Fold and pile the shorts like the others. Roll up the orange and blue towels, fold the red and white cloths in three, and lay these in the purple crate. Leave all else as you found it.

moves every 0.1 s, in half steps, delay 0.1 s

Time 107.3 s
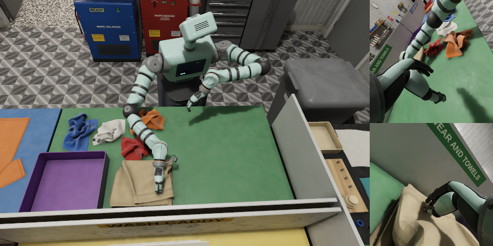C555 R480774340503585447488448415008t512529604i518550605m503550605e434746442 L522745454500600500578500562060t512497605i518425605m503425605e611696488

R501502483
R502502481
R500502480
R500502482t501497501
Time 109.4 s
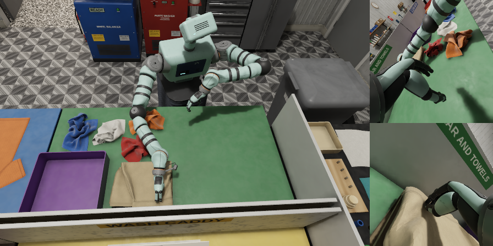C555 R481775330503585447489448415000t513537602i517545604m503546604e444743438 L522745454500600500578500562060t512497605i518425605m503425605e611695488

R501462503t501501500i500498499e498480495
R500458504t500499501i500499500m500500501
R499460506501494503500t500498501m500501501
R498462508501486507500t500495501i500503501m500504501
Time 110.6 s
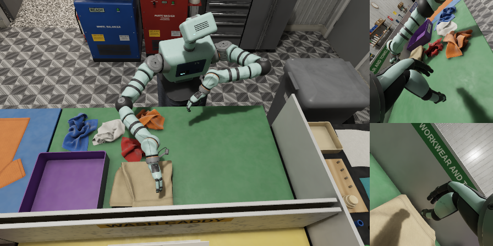C555 R479755339504588453528454416029t513519605i518560605m503560605e427729440 L521745454500600500578500562060t512497605i518425605m503425605e611695488

R497494530505470513500t500497500i500503500m500503500
R497496530505470513500t500492500i500507500m500507500
R497496530507470514500t500497500i500503500m500503500
R496496531507470514500t500494500i500506500m500506500
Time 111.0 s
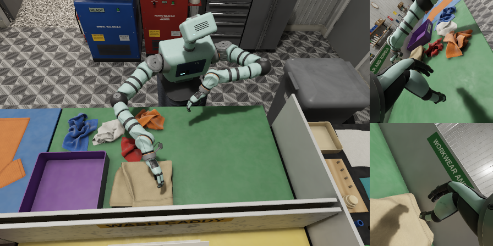C555 R478755346504590456551461423041t512512605i518566605m503567605e421724442 L521745453500600500578500562060t512497605i518425605m503425605e611695488

R496496531507470512500t500497500i500503500m500503500
R497496530507470512500t500495500i500505500m500505500e494486504
R497496530507470514500
R497496530507470514500t500495500i500504500m500504500
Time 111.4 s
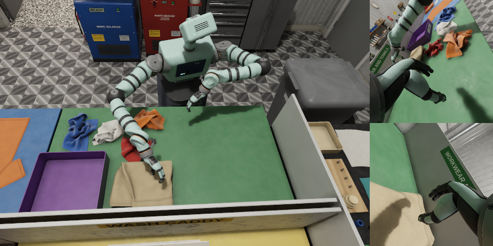C555 R477755352504592462570470435051t512508605i518571605m503571605e418720444 L521745453500600500578500562060t512497605i518425605m503425605e611696488

R499496530506470511500t500495500i500504500m500504500
R498496532506472511500i500504500
R497496530505472513500t500496500i500504500m500504500
R498494528505474513500
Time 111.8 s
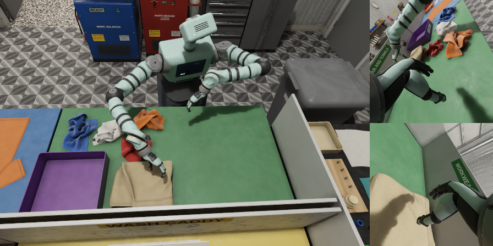C555 R476755358503594466585480452060t512503605i518576605m503576605e416719445 L521745453500600500578500562060t512497605i518425605m503425605e611696488

R498496528506474511500t500497500i500503500m500504500
R497496525506476511500m500502500
R497498525506478511500t501497500i500503500m500503500
R500496524505478509500
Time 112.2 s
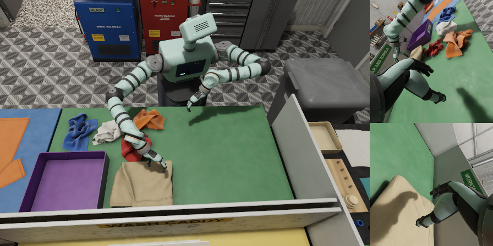C555 R475755363500595470594490469067t512499605i518579605m503579605e416719445 L521745453500600500578500562060t512497605i518425605m503425605e611696488

R501496522505480509500t500497500i500502500m500502500
R499496522505482509500
R500496520503482508500i500502500m500502500
R499496517504484506500
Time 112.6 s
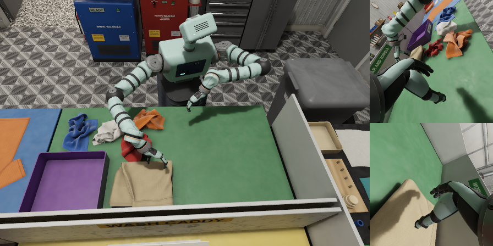C555 R474755368498596473599497483073t513496605i518582605m503582605e417719445 L521745453500600500578500562060t512497605i518425605m503425605e611696488

R500502513502490505500
R500514509501496503500
R500526504
R501532503
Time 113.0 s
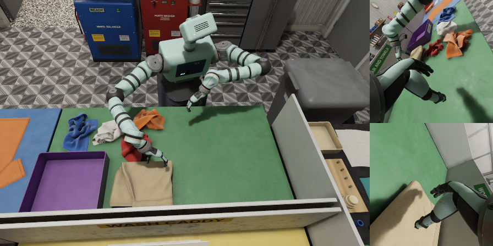C555 R474758370497597474599500490075t512496605i518584605m503583605e417719445 L521745454500600500578500562060t512497605i518425605m503425605e611696488

R501538503
R501540503
R501540503
R503538504e508516497
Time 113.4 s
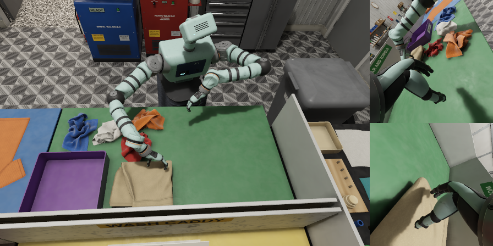C555 R474767370497597474599500489075t512496605i518584605m503583605e417723445 L521745453500600500578500562060t512497605i518425605m503425605e611696488

R503534504
R500528504
R500520504
R501506503
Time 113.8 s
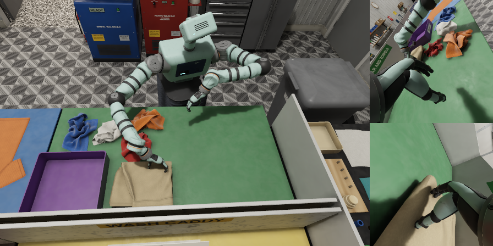C555 R474775370498597474599500489075t512496605i518584605m503583605e417726445 L521745454500600500578500562060t512497605i518425605m503425605e611695488

Ri500499500
hold
Rt501499500
Ri500498501
hold
R501496503
R501482503
R499464502
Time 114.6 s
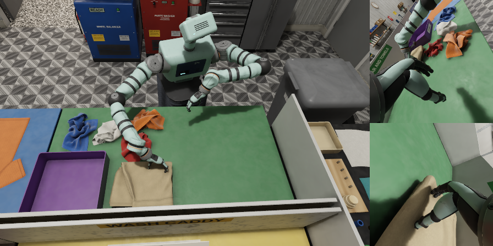C555 R474775370498597474599500489075t513495605i517583606m503583605e417727445 L521745454500600500578500562060t512497605i518425605m503425605e611695488

R501448503
R501440503
R503438504500504500500i500501500
R504442506500508500500
